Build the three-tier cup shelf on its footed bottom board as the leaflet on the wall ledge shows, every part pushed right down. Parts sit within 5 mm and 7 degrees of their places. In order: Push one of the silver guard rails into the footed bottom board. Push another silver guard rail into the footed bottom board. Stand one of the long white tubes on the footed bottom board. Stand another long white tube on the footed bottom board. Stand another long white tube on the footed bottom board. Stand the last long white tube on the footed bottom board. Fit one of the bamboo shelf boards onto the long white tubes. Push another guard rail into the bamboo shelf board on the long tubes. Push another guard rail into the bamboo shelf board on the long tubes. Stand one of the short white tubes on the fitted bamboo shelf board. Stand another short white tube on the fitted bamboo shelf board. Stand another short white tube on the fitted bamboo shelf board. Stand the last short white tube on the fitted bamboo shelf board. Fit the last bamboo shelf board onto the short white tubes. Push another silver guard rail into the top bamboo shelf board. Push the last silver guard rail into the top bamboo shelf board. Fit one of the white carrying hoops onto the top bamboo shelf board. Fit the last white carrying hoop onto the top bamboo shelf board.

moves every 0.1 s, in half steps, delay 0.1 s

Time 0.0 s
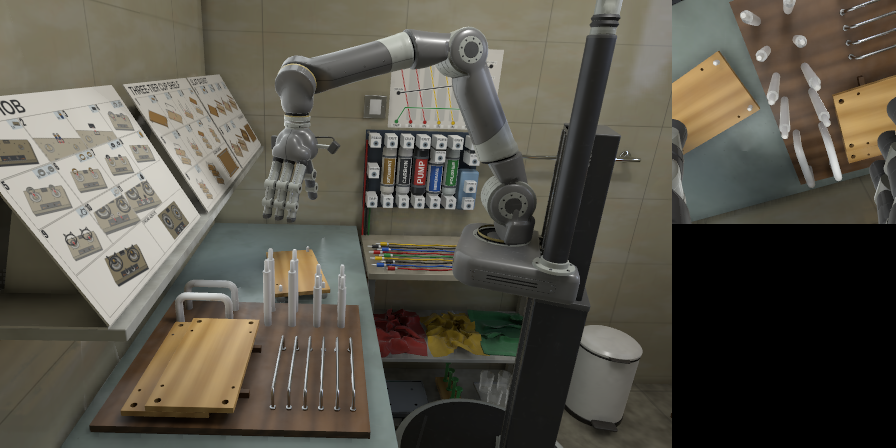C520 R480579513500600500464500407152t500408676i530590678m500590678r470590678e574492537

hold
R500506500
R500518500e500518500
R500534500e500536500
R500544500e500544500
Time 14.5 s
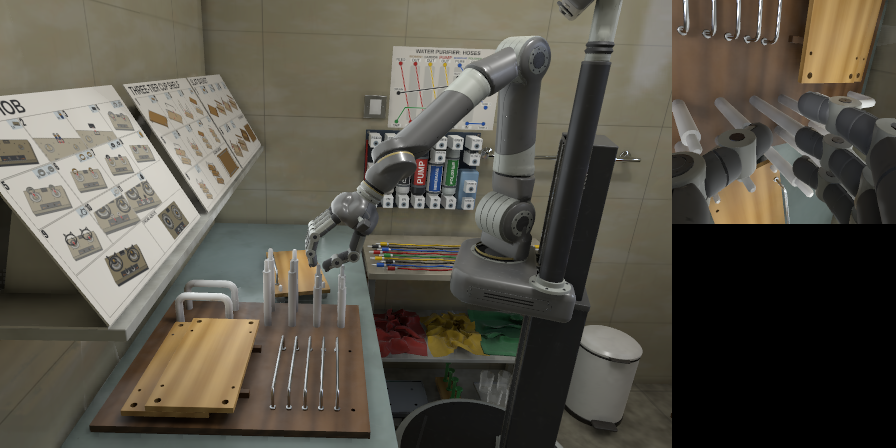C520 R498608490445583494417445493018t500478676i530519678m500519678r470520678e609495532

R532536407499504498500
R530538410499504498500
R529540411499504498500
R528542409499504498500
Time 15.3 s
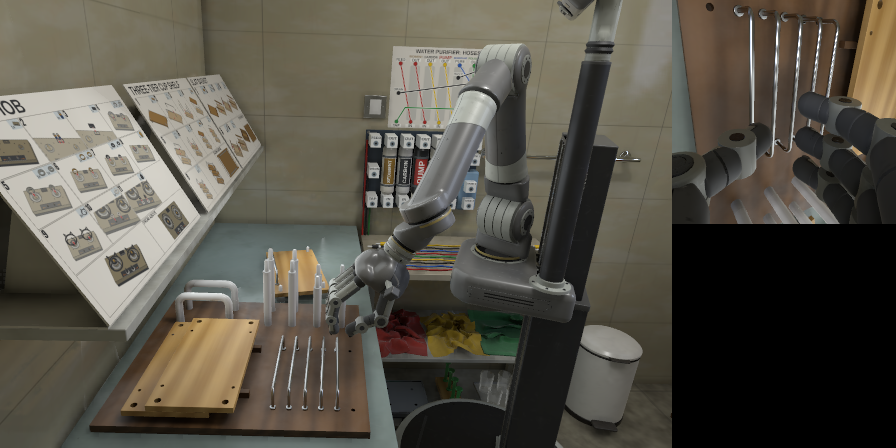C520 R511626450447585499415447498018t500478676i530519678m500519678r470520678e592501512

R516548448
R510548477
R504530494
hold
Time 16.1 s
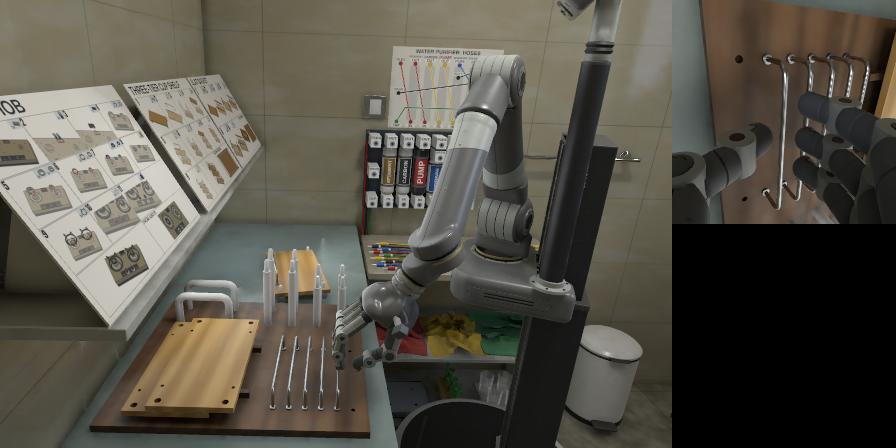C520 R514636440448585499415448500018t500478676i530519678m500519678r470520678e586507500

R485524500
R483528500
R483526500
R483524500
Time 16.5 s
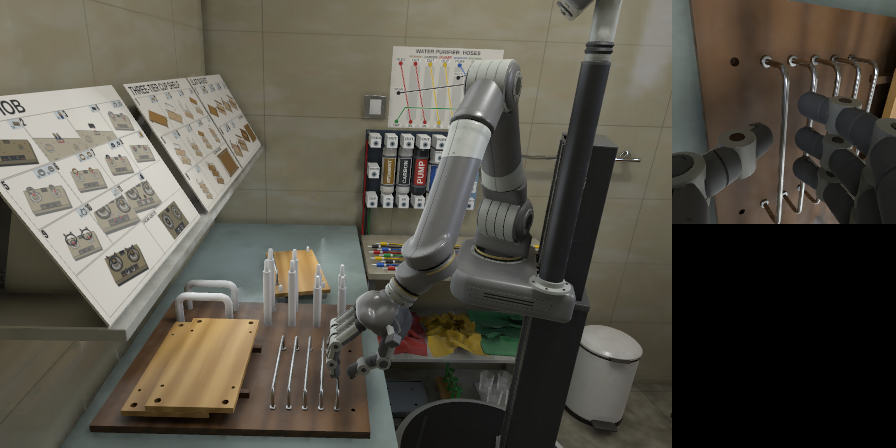C520 R511642440448585499415448499018t500478676i530519678m500519678r470520678e583509497

R486524502
R492514501
hold
hold
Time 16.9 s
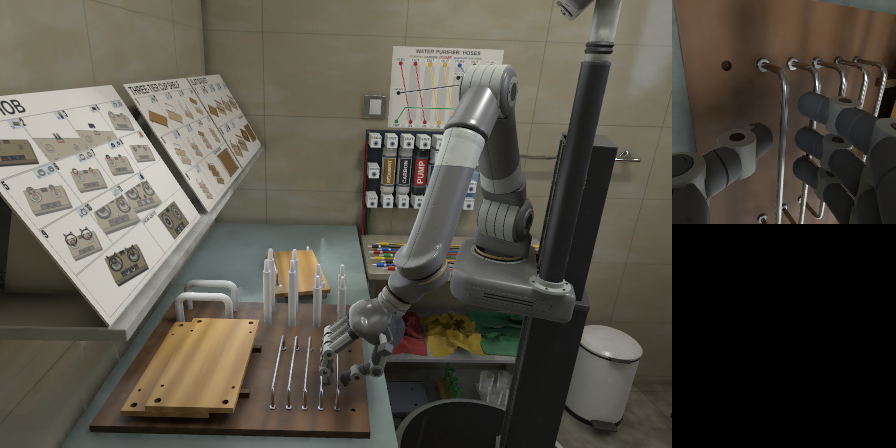C520 R508646440448585499415448500018t500478676i530519678m500519678r470520678e580511494

hold
Rt500504500i500496500m500496500r500496500
Rt500505500i500495500m500494500r500494500
Rt500505500i500495500r500494500
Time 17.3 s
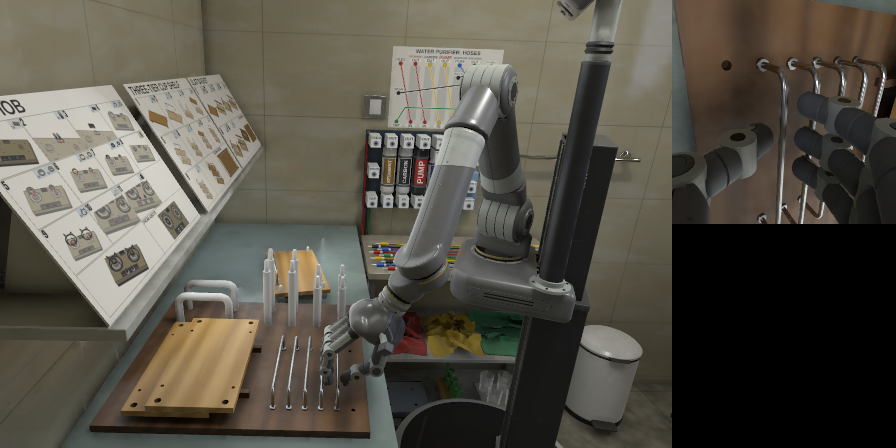C520 R508645440448585499415448500015t500480676i530518678m500518678r470518679e580511494

Rt500505500i500494500m500494500r500494500
Rt500505500i500495500m500494500r500494500
Rt500505500i500494500m500494500r500494500
Rt500501499i500499499m500499499r500498499
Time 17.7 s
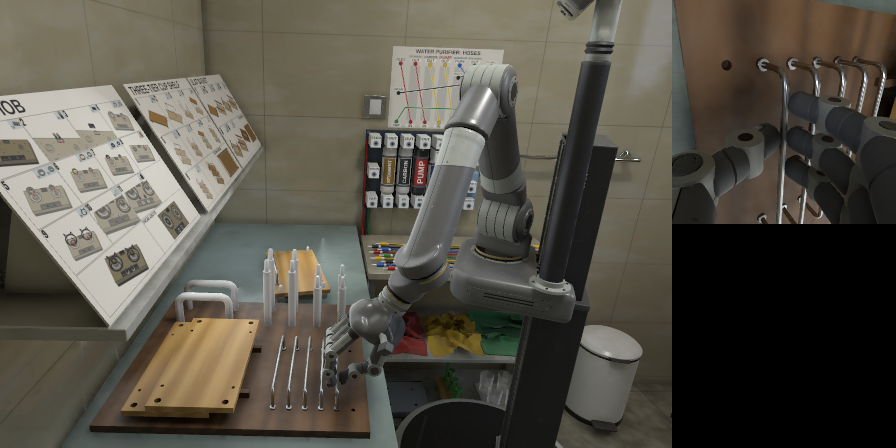C520 R508645440448585499415448500003t500485676i530512679m500511679r470511679e580511494

Rt500508497i500496498m500496498r500496498
Rt500516492i500493496m500492496r500492496
Rt500521489i500490495m500489495r500489495
R500498500t500520490i500490496
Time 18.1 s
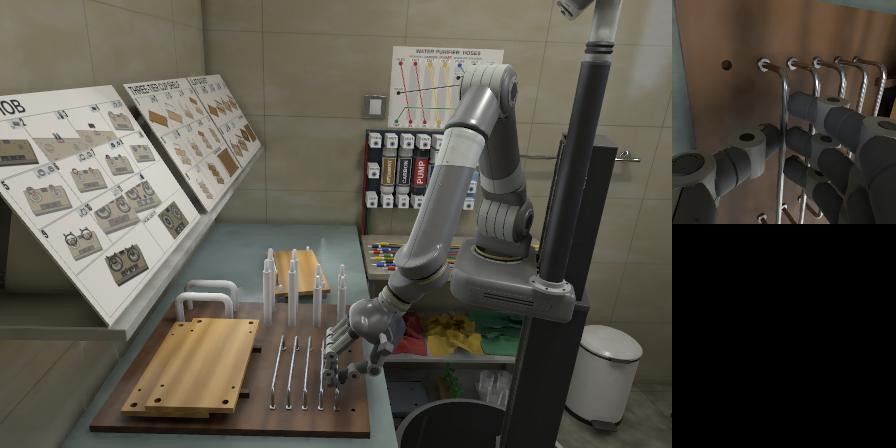C520 R508646440448585499415448500001t500486676i530511678m500510678r470510678e580511494

R500476500i500490496m500489495r500489495
R500450504
R496430521502500499500i500489496
R491422541503498497500
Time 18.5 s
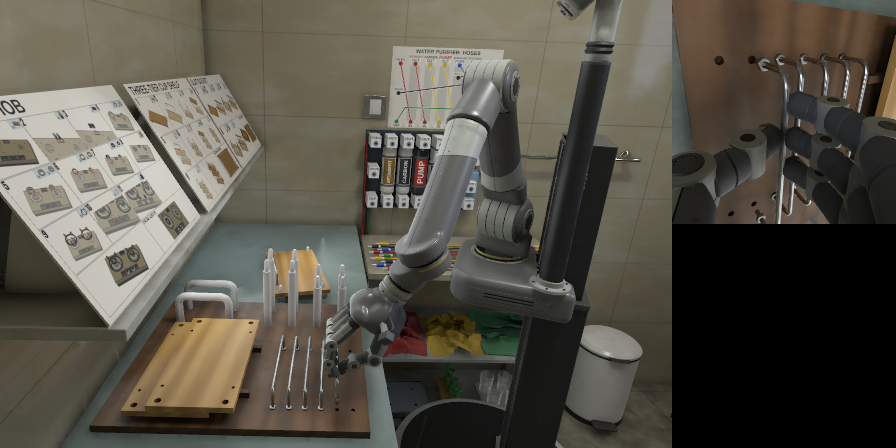C520 R508638441448585499415448499000t500487675i530511678m500510678r470510678e582509498

R487420553502498495500
R486418562500498496500
R485418564502498495500
R485420569502498495500
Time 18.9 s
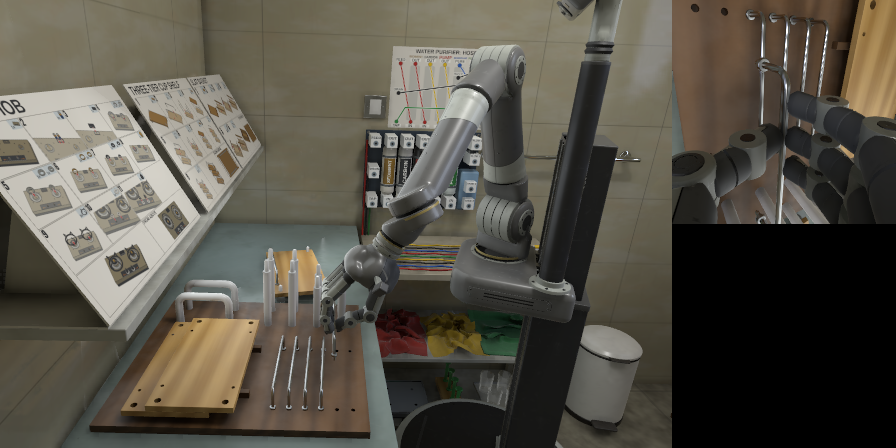C520 R505620453450587499413450497000t500487675i530510678m500510678r470510678e590501512

R486426572502496495500
R488432578502496495500
R491440585500498496500
R494450591501498497500
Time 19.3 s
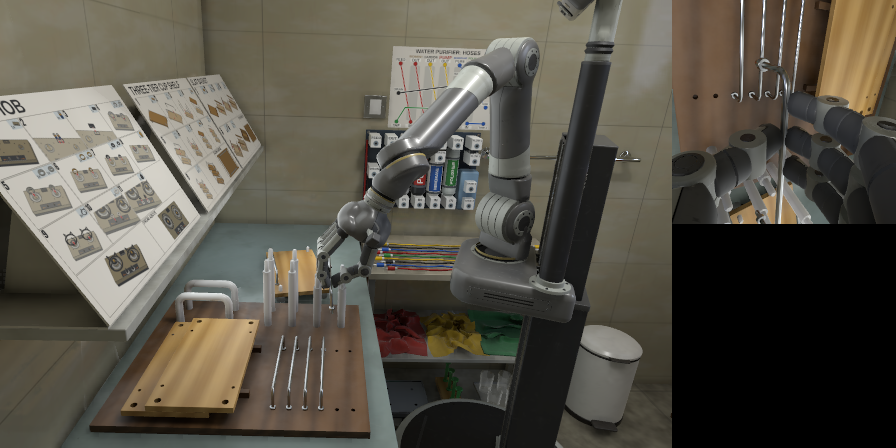C520 R503604470453588498412453494000t500487675i530510678m500510678r470510678e601497525

R499462598501496497500
R500476601501496497500
R501490603502496499500
R499502604500496500500
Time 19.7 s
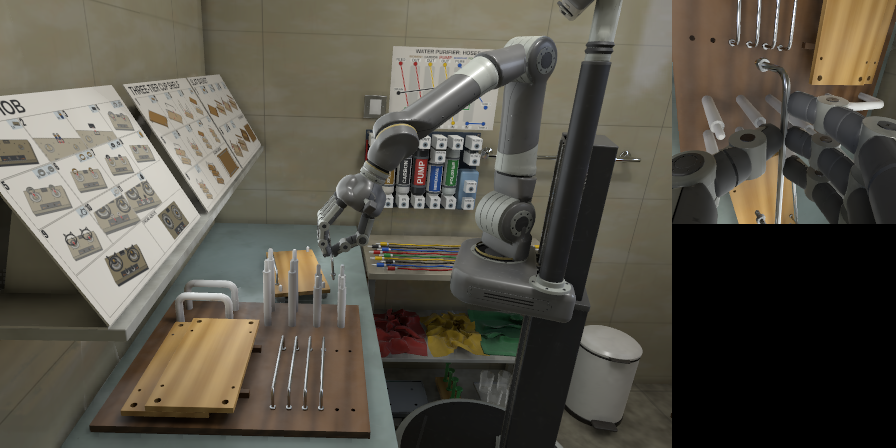C520 R502597492454589497411454491000t500487675i530510678m500510678r470510678e613495533

R497512605500496500500
R495522604500496500500
R493530600501496502500
R492536598501494502500
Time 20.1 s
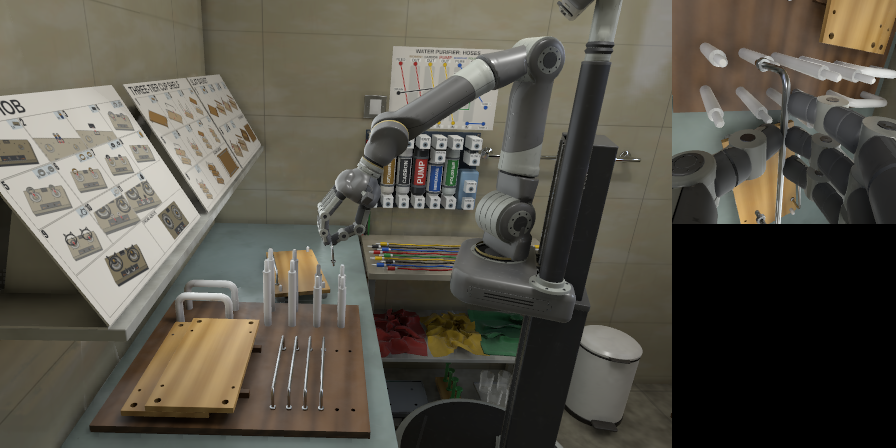C520 R502601515454589495412454489000t500487675i530510678m500510678r470510678e619495537

R492540596501494502500
R488544593499496503500
R489542584499496503500
R491542575501496502500
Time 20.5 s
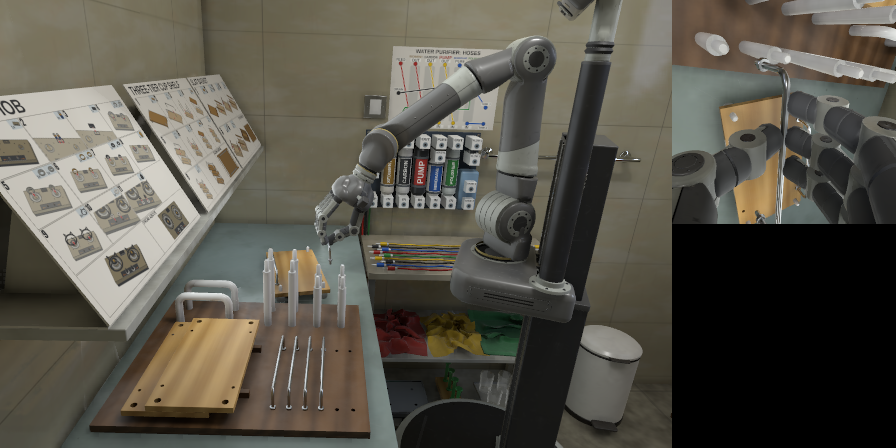C520 R499610536453588492413452486000t500487675i530510678m500510678r470510678e616495538

R490540571502496504500
R489538569500496504500
R489536569499496503500
R490538571499496503500
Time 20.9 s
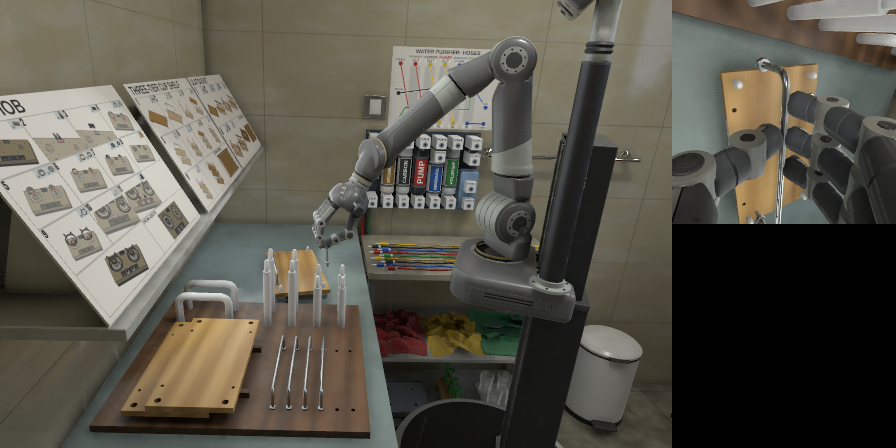C520 R497619551452587490415451483000t500487675i530510678m500510678r470510678e605495537

R489544574500494504500e428514497
R491548568
R492548551501496502500
R497548529501498502500
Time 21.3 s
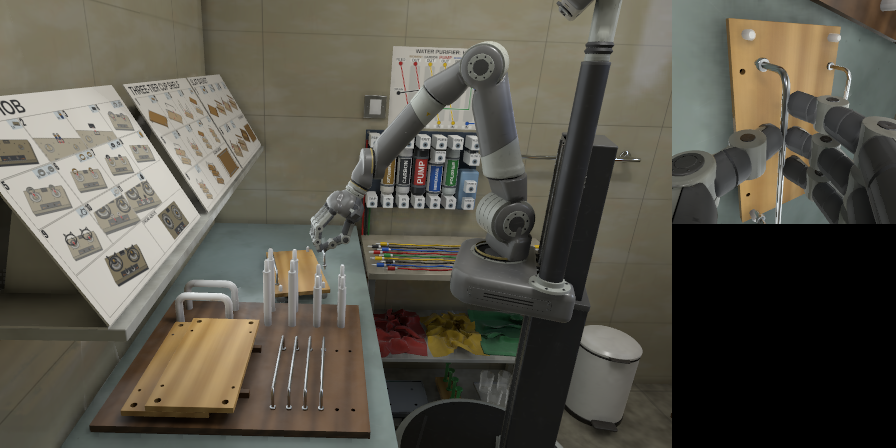C520 R495629566451586488416449481000t500487675i530510678m500510678r470510678e590499537

R498544512
R501532502
R502516499
hold
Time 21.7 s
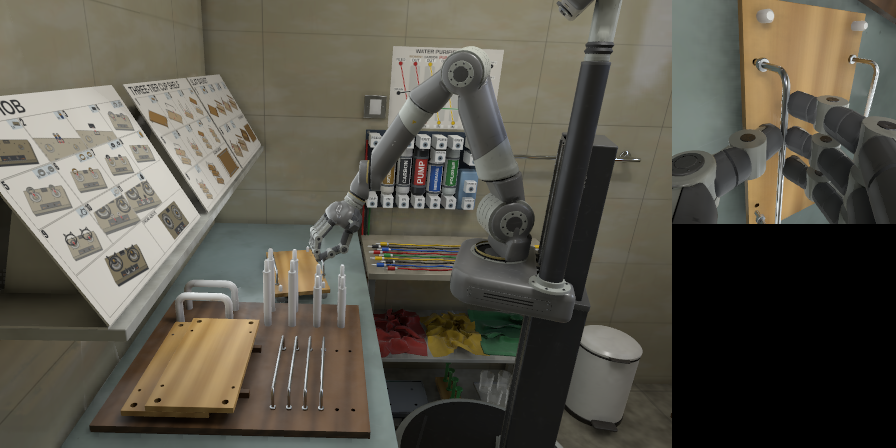C520 R494637569450586488417449480000t500487675i530510678m500510678r470510678e580502539

hold
hold
hold
R500504500499498503500
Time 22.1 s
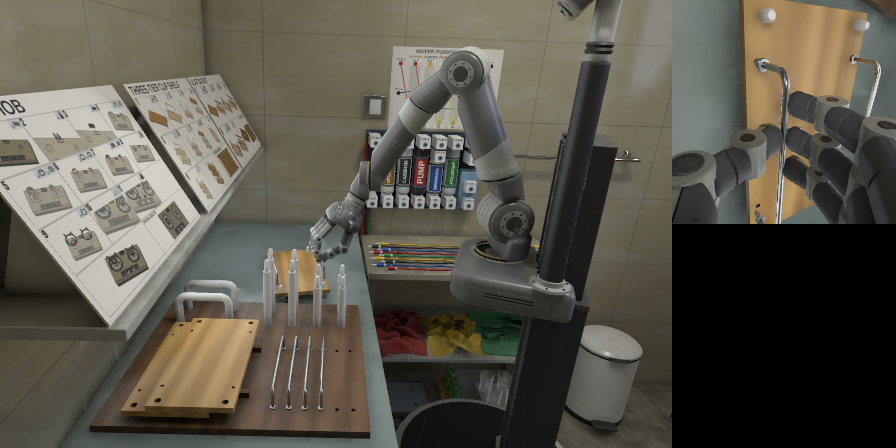C520 R494637569450586488417448480000t500487675i530510678m500510678r470510678e579502539

R500508500496496506500
R498508501498498505500
R496506502
R496506500
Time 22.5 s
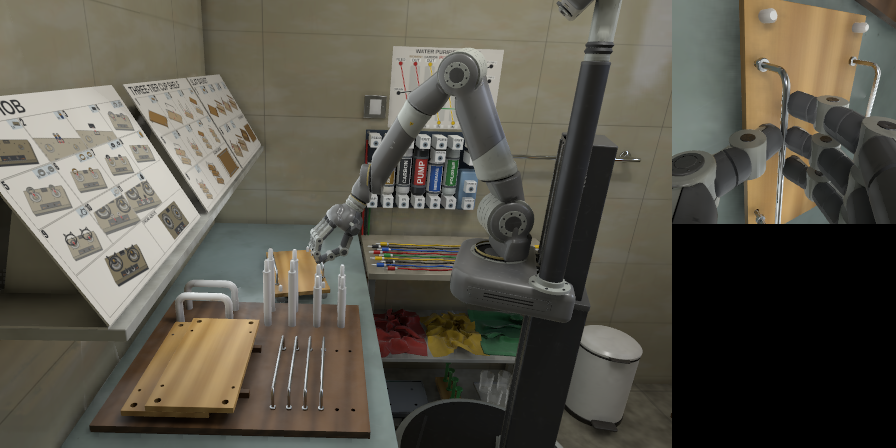C520 R494639569448584486418446480000t500487675i530510678m500510678r470510678e578503540

R496506502
hold
hold
hold
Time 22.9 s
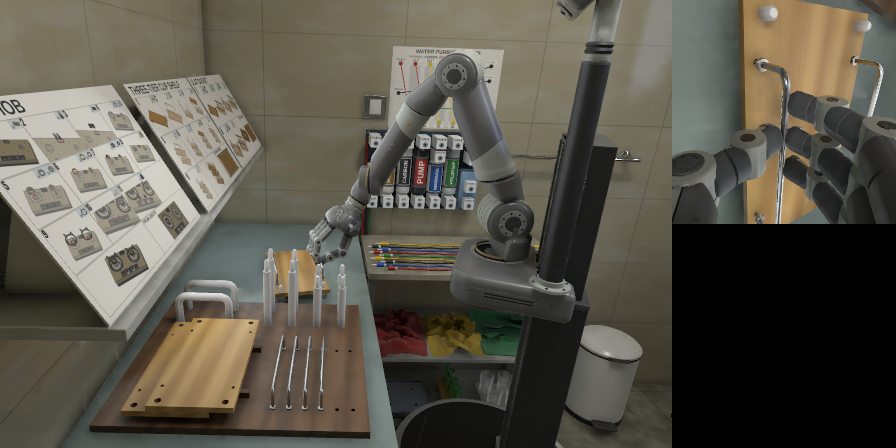C520 R494640569448584486418446480000t500487675i530510678m500510678r470510678e576503540

R502504499
R502510499
R502510499
R502508499
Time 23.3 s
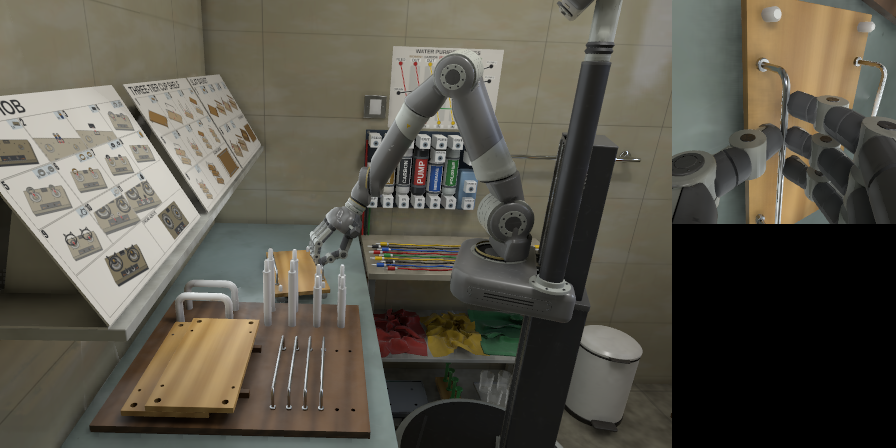C520 R494641569448584486418446480000t500487675i530510678m500510678r470510678e576504541

R503504501
R500502500
R500502500
hold
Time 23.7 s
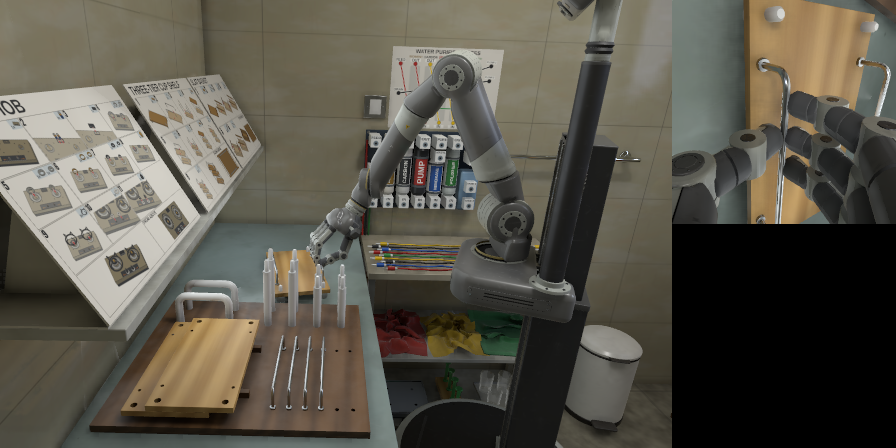C520 R494642569447584486419446480000t500487675i530511678m500510678r470510678e575504541

Rt500515493i500494498m500490496r500494498
Rt500505500i500505502m500502501r500506502
Rt500476509i500548508m500528508r500549508
Rt500446509i500579499m500549507r500592494
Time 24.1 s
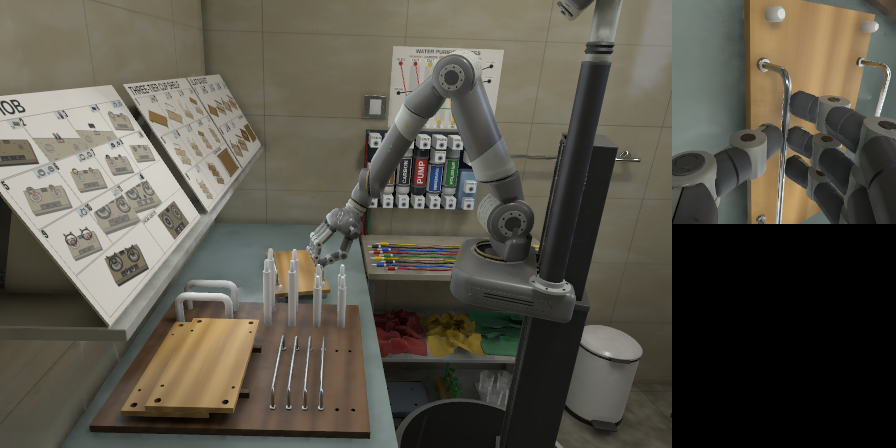C520 R494642569447584486419446480003t500487676i530515680m500513679r470514680e575504541

Rt500434503i500595479m500572497r500593481
Rt500444495i500564476m500554493
Rt500466492i500532483m500532492r500526485
Rt500480493i500514490r500515488
